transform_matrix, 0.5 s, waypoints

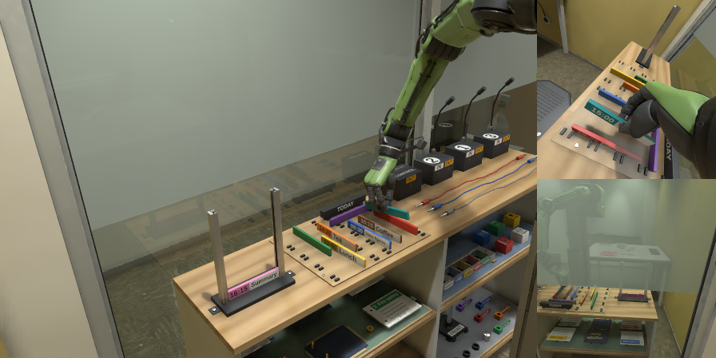R -7 -519 72, -10 13 -99, 99 7 -9, 3, tips 15 37 125, 25 55 125, 6 55 125, -10 39 58. Base. Camera 828 339 698, -43 -80 -41, -86 50 -7
matrix: -0.058 0.994 -0.097 -0.007 0.989 0.071 0.130 -0.519 0.136 -0.089 -0.987 0.072; gripper: 0.003; thumb: 0.015 0.037 0.125; index: 0.025 0.055 0.125; middle: 0.006 0.055 0.125; ring: -0.010 0.039 0.058
base: 0.000 0.000 0.000

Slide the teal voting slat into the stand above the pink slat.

matrix: -0.059 0.994 -0.098 -0.006 0.989 0.071 0.131 -0.518 0.137 -0.089 -0.987 0.126; gripper: 0.000; thumb: 0.017 0.052 0.119; index: 0.022 0.048 0.123; middle: 0.006 0.048 0.122
